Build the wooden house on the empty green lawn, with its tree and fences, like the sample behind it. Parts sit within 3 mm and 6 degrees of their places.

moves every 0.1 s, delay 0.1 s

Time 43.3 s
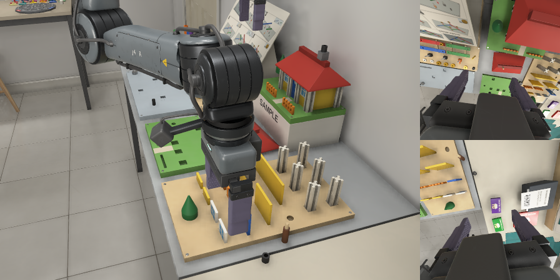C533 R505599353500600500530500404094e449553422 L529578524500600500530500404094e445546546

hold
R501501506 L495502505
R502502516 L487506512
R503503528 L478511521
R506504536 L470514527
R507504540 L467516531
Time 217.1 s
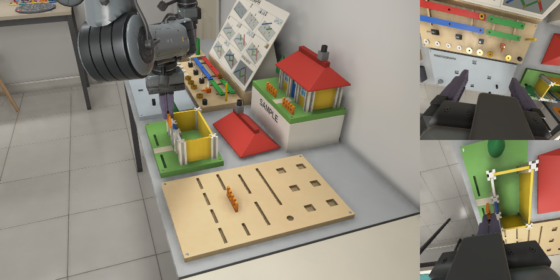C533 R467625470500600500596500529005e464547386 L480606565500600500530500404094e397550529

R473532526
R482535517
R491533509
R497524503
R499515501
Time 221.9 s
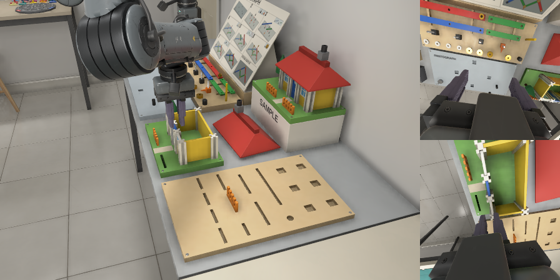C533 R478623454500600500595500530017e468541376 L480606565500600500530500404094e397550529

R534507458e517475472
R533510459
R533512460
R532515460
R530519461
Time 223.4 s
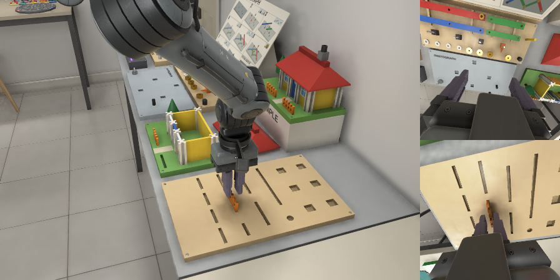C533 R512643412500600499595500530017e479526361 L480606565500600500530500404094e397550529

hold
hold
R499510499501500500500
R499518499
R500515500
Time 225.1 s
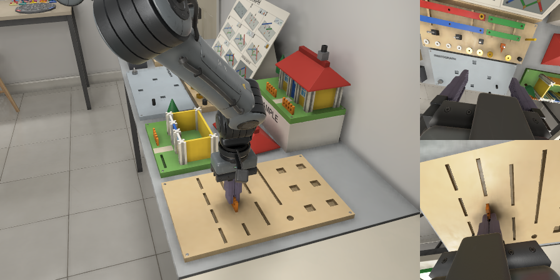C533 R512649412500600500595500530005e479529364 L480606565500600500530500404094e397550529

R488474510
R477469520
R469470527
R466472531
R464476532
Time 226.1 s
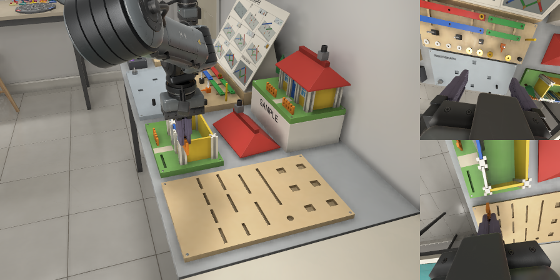C533 R480625440500600500595500530005e471530363 L480606565500600500530500404094e397550529

R466519531
R473531524
R484535515
R492533508
R497524502
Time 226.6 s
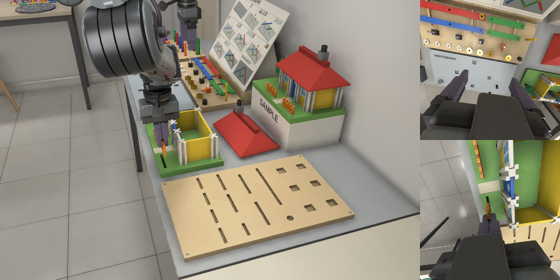C533 R466638453500600500595500530005e470539374 L480606565500600500530500404094e397550529

R499515500
R500509500
R500505500
R500502500
R500501500
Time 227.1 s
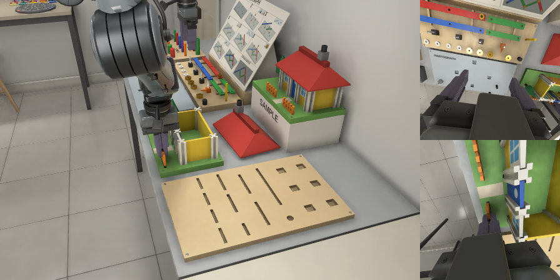C533 R465645453500600500595500530005e471541378 L480606565500600500530500404094e397550529

R500501500
hold
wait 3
R500501500
R500502499
R501502499
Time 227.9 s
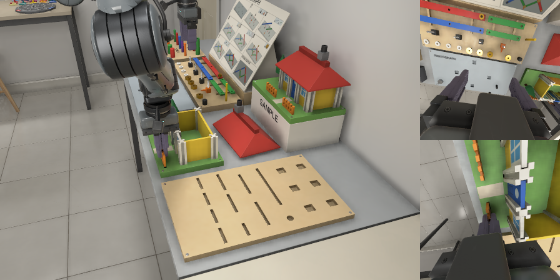C533 R465646453500600500595500530005e471541378 L480606565500600500530500404094e397550529

R501504500499500500500
R500505500
R500505500
R500505500
R500505500
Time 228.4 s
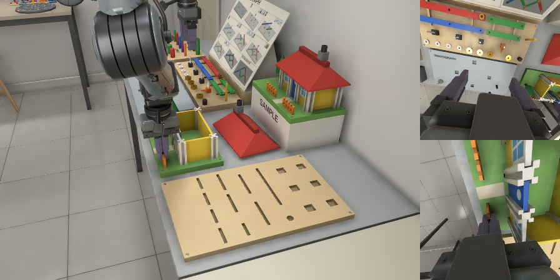C533 R466648453500600500595500530005e471542379 L480606565500600500530500404094e397550529

R500504500
R500502500
hold
hold
R500500500500500500512
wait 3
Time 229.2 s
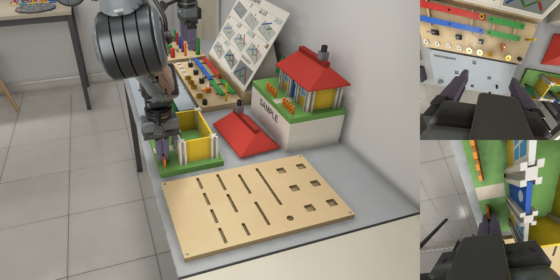C533 R466649453500600500595500530005e471542380 L480606565500600500530500404094e397550529

hold
hold
R500496500
R500489500
R500477500e503494490
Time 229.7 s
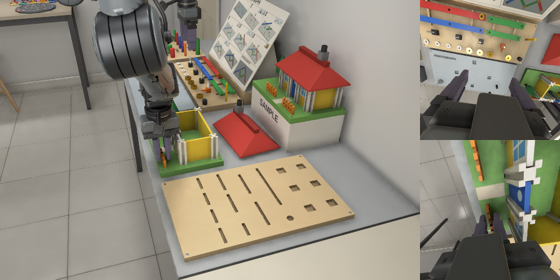C533 R466648453500600500595500530017e471542380 L480606565500600500530500404094e397550529

R500463500e500491485
R507457504500500500511e491494487
R515460510e481502497
R527467517500499500500e473511512
R537476523500498500500e468520530
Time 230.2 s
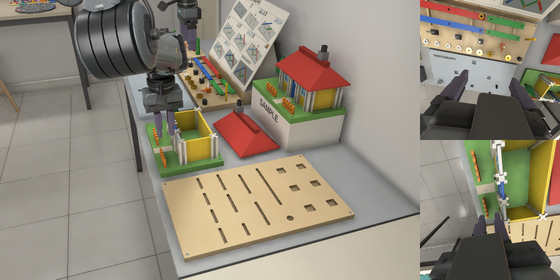C533 R470628456500600500595500530027e467540375 L480606565500600500530500404094e397550529

R542484525500498500500e470524544
R544489525499498500500e477523553
R544492525499498500500e487519557
R544494527e497515555
R544496527500498500500e508510548
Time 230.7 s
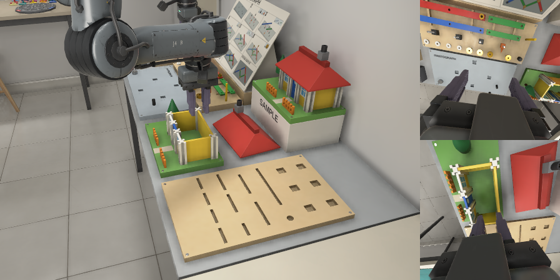C533 R494621470500600500594500534028e454551398 L480606565500600500530500404094e397550529

R544498527500498500500e521506540
R545500526500498499500
R544502526500498499500
R539505523
R532508519500499500500
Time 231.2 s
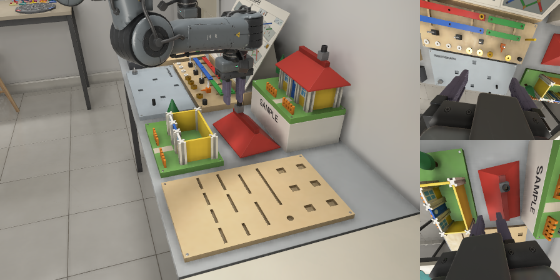C533 R517621484500600500593500537028e467553419 L480606565500600500530500404094e397550529

R522510512
R512510506
R504508502
R500506501
R500504501
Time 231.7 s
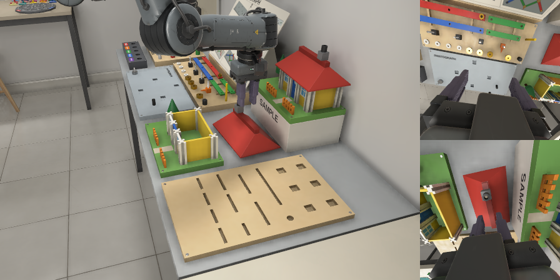C533 R526626489500600500593501538028e481550423 L480606565500600500530500404094e397550529

R500502500
hold
hold
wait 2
R500510500500499500500
R500520499
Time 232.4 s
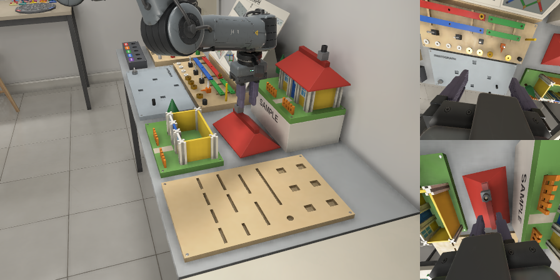C533 R526627489500600500593500538028e481550422 L480606565500600500530500404094e397550529

R500524499500499499500
R500524500
R500520500
R500514500
R500508500
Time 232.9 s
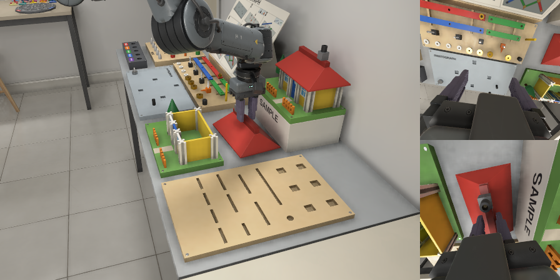C533 R526639489500600500592500539028e487548421 L480606565500600500530500404094e397550529

R500504500
hold
hold
hold
R500500500500500500472
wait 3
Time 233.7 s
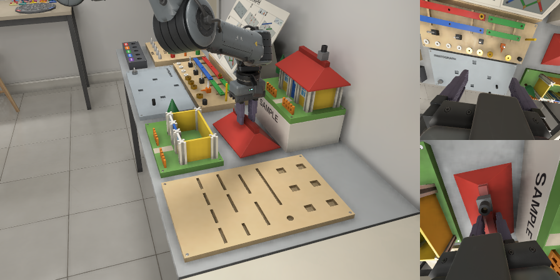C533 R526641489501600500592499539028e487548422 L480606565500600500530500404094e397550529

hold
hold
R500496500
R499487500
R499474500
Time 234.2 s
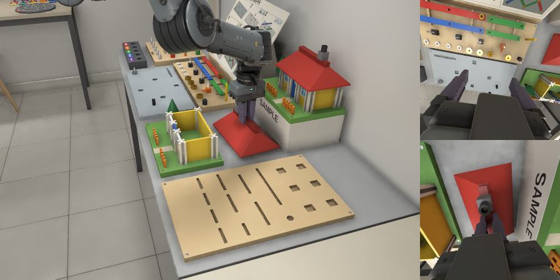C533 R526640489501600500592500539015e487548421 L480606565500600500530500404094e397550529

R500459501500500501500
R501449502
R501446502500500500500e463508531
R498451499500495500500e452506541
R492461496499486500500e452503539
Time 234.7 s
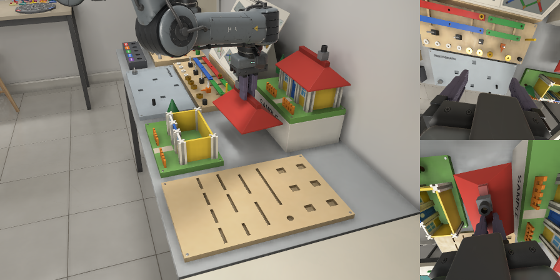C533 R526618490500600501592499539015e476551427 L480606565500600500530500404094e397550529

R488474494499476500500e462500525
R485487493499467500500e472501507
R483495493499463500500e478502494
R481498494500462500500e480502490
R481500494500462500500e481501490
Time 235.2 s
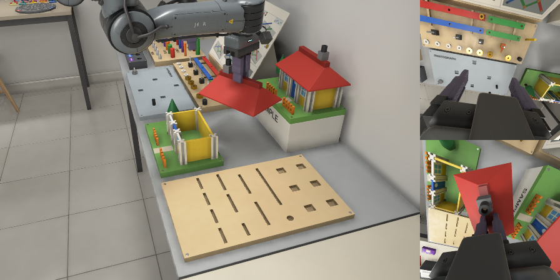C533 R519605486500600500563500578015e456552437 L480606565500600500530500404094e397550529

R482501494500462500500e483501491
R482501494500462500500e483500491
R482500494500462501500e484499491
R482501493500461501500e485499490
R482502493500462500500e486499490
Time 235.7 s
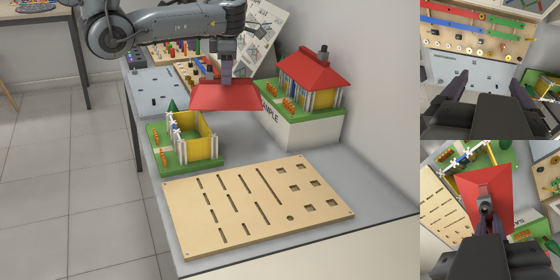C533 R509606483500600500495500600015e446552431 L480606565500600500530500404094e397550529

R482503493500462500500e488500489
R482503494500462500500e489499489
R482503494500462500500e489499488
R482504493500462500500e491499485
R482505493500462501500e493499485
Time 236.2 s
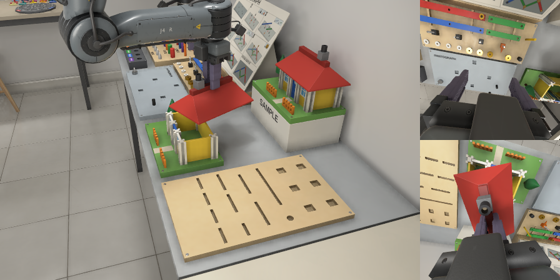C533 R499607479500600500430500571015e440552424 L480606565500600500530500404094e397550529

R482505494500462501500e495499483
R482506494500462500500e498500483
R482508493500463500500e501500481
R484509494500466501500e504501481
R486510495500471501500e510502482
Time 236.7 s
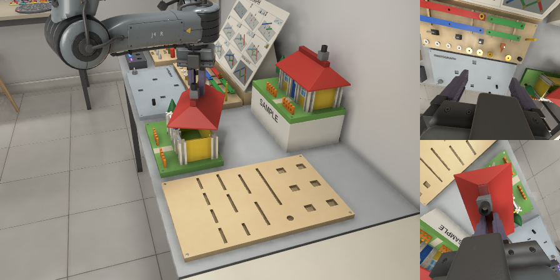C533 R489611476500600500400500506015e438551414 L480606565500600500530500404094e397550529

R490510497500478500500
R495510498500487500500
R498508499500494500500
R499506499
R499504499
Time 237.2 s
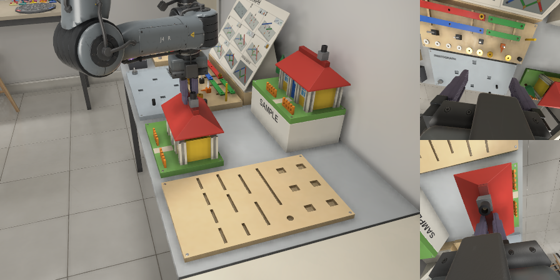C533 R484616474500600500404500471015e447552405 L480606565500600500530500404094e397550529

R500502500500500500500
hold
hold
R500500500
hold
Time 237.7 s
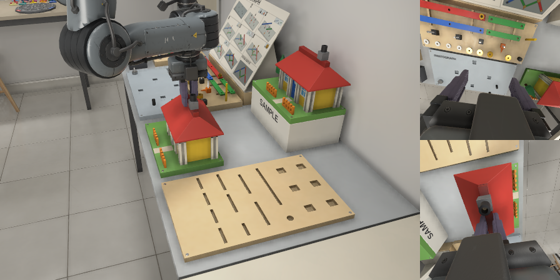C533 R484617474500600500404500471015e450552404 L480606565500600500530500404094e397550529

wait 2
R500500500
R500502501500499500500
R500503501
R500504500
R500504500
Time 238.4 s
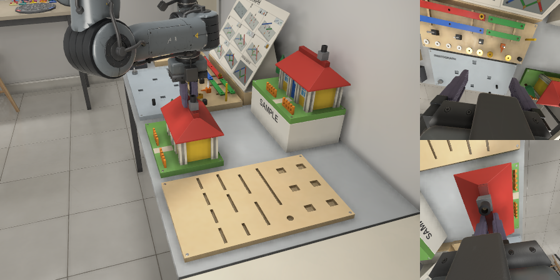C533 R484618474500600500405500470015e452552403 L480606565500600500530500404094e397550529

R500505500
hold
R500501500
hold
R500501500500500500500
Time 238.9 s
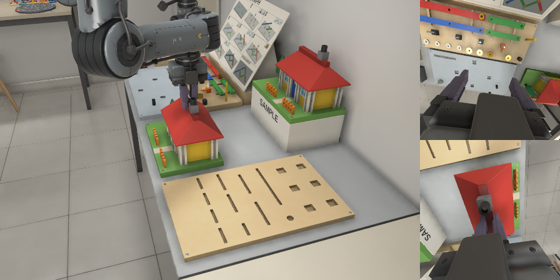C533 R484620474500600500405500470015e456551400 L480606565500600500530500404094e397550529

hold
hold
R500500500
hold
hold
hold
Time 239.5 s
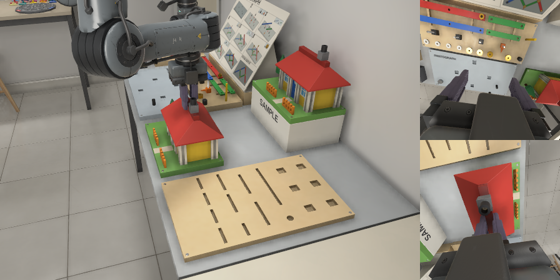C533 R484620474500600500405500470015e456551400 L480606565500600500530500404094e397550529

hold
hold
hold
hold
hold
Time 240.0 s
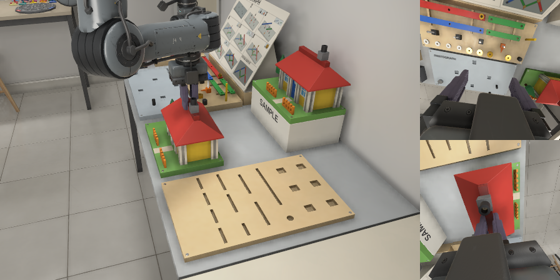C533 R484620474500600500405500470015e456551400 L480606565500600500530500404094e397550529

hold
hold
hold
R500500500500500500512
hold
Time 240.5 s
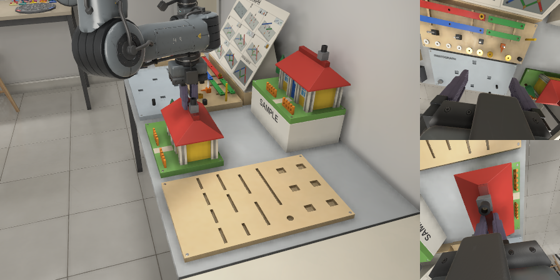C533 R484620474500600500405500470015e456551400 L480606565500600500530500404094e397550529

hold
hold
hold
hold
hold
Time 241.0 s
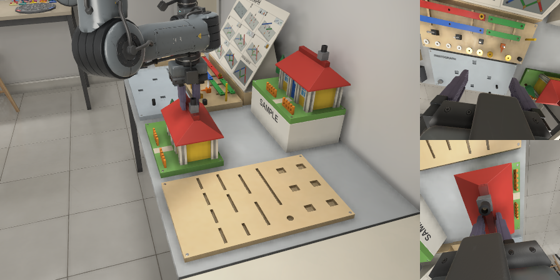C533 R484620474500600500405500470027e456551400 L480606565500600500530500404094e397550529

Re508500501
Re519500502
Re526499501
Re529498500
Re532496499
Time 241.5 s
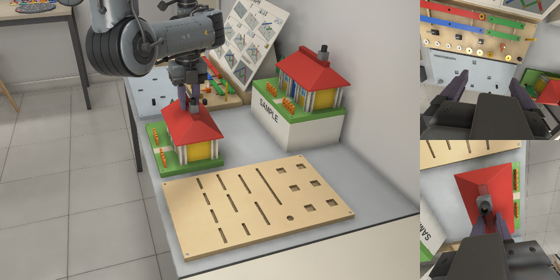C533 R484620474500600500405500470027e463551401 L480606565500600500530500404094e397550529

Re535494498
R500500500e537491498
Re538489499
Re538488501
Re537486502
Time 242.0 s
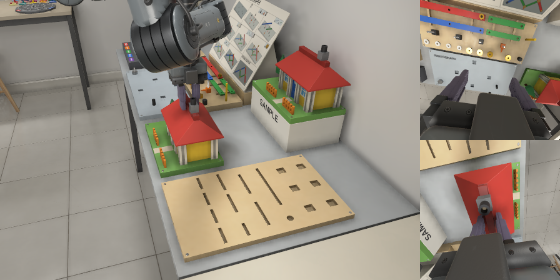C533 R484620474500600500405500470027e483547400 L480606565500600500530500404094e397550529

Re536485504
Re535483506
Re535482508
Re534481511
Re532480513
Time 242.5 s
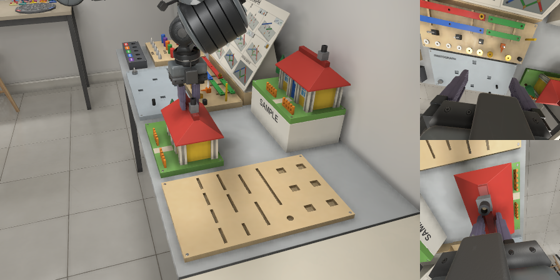C533 R484620474500600500405500470027e502538403 L480606565500600500530500404094e397550529

Re530479515
Re529478517
Re527477520
Re525475522
Re523474525
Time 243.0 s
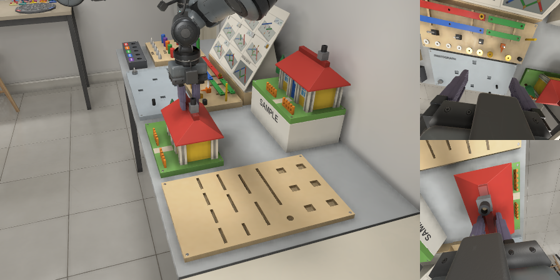C533 R484620474500600500405500470027e519526412 L480606565500600500530500404094e397550529

Re521474527
Re519473530
R500496500e516475527
R500486500e511481514
R499474500e509484503
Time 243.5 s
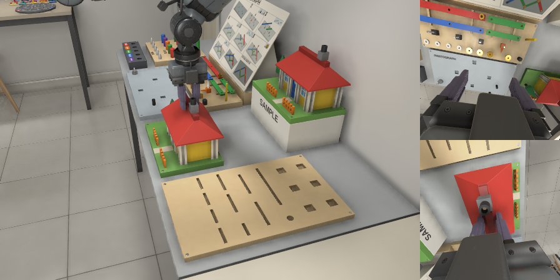C533 R484619474500600500405500470027e530512427 L480606565500600500530500404094e397550529

R499462500
R500459500
R501467500
R500479500
R500491500
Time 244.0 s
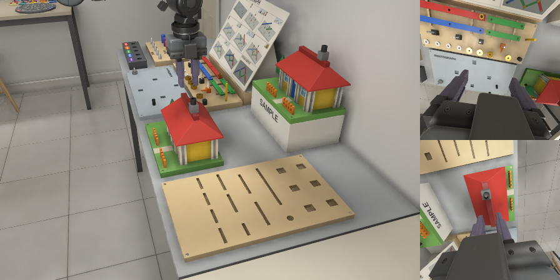C533 R484601474500600500405500470027e534502428 L480606565500600500530500404094e397550529

R500498500
hold
hold
hold
hold
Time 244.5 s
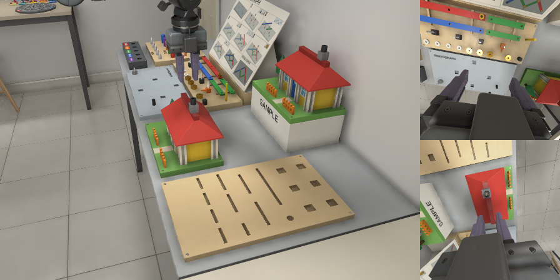C533 R484599474500600500405500470027e535501428 L480606565500600500530500404094e397550529

hold
hold
hold
hold
hold
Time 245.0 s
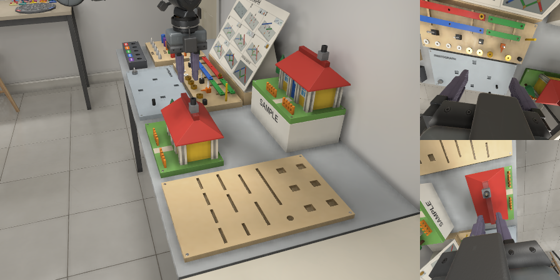C533 R484599474500600500405500470027e535501428 L480606565500600500530500404094e397550529

done
